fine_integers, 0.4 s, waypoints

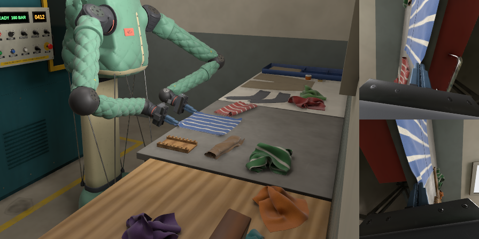R 500 -115 808, 95 7 -31, 31 2 95, 2. L 487 112 808, 95 -4 -31, -31 1 -95, 2. Base. Camera 1350 -1549 1393, -47 82 -32, 86 51 2
50039,-11538,80773,13972,14948,10866,201,48664,11213,80845,-14149,14736,-10673,179,0,0,0

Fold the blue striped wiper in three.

50620,-11463,82527,14597,15665,10224,464,49291,11246,82546,-14807,15415,-10091,0,2,-2,1
